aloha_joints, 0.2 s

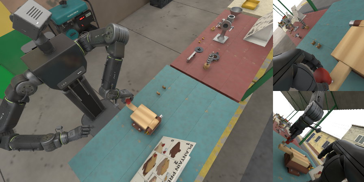R joints 7 64 -25 124 119 -24 -61, 430 -137 174, 31 59 -74, 35 65 67, 37, tips 13 5 105, 13 73 106, 5 37 62, -8 34 56, -18 33 50. L joints 121 12 -140 115 93 -75 164, 446 146 137, 1 -2 -100, -27 -96 2, 28, tips 12 -20 104, 20 -60 105, 5 -60 105, -8 -36 47, -19 -35 42. Torso joints 779. Base. Camera 833 -83 923, -42 34 -84, 74 67 -9
[2.113, 0.209, -2.442, 1.998, 1.622, -1.315, 2.854, 0.34, 0.012, -0.020, 0.104, 0.020, -0.060, 0.105, 0.005, -0.060, 0.105, -0.008, -0.036, 0.047, -0.019, -0.035, 0.042, 0.119, 1.124, -0.428, 2.168, 2.078, -0.425, -1.064, 0.46, 0.013, 0.005, 0.105, 0.013, 0.073, 0.106, 0.005, 0.037, 0.062, -0.008, 0.034, 0.056, -0.018, 0.033, 0.050, 0.779, 0.000, 0.000, 0.000]

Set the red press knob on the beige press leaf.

[2.115, 0.204, -2.447, 1.993, 1.638, -1.314, 2.859, 0.16, 0.014, -0.038, 0.100, 0.019, -0.050, 0.103, 0.005, -0.051, 0.102, -0.008, -0.036, 0.047, -0.018, -0.035, 0.042, 0.119, 1.124, -0.427, 2.168, 2.078, -0.424, -1.064, 0.46, 0.013, 0.006, 0.105, 0.013, 0.073, 0.105, 0.005, 0.037, 0.062, -0.008, 0.034, 0.056, -0.018, 0.033, 0.050, 0.779, 0.000, 0.000, 0.000]
